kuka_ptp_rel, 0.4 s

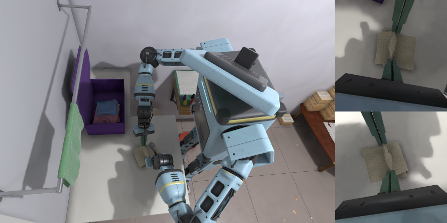R joints 83 25 -112 104 -111 39 -20, 356 9 65, 2 47 -88, 96 23 14, 2. L joints 67 48 -99 123 -140 51 10, 327 105 66, 23 -40 -88, -96 -24 -14, 2. Torso joints 513. Base. Camera 419 498 1139, -18 -54 -82, -98 12 13

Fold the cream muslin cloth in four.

R: PTP_REL {A1 -1.83, A2 1.01, A3 -0.80, A4 2.15, A5 -6.94, A6 -0.59, A7 4.34}
R: GRIP(0.0)
L: PTP_REL {A1 -1.73, A2 -0.65, A3 -1.71, A4 0.85, A5 -6.21, A6 0.57, A7 3.55}
L: GRIP(0.0)
